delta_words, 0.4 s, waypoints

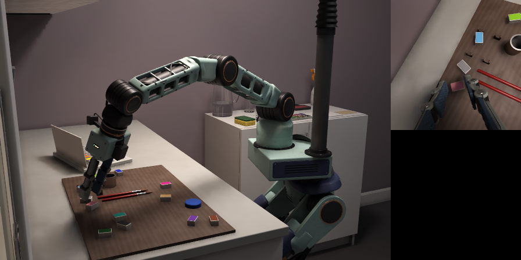R -278 418 1057, -38 91 18, 44 0 90, 37. Base. Camera 482, 0 24 97, 100 1 0

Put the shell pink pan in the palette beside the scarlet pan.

R down 23 near 1 ccw 1 open 6
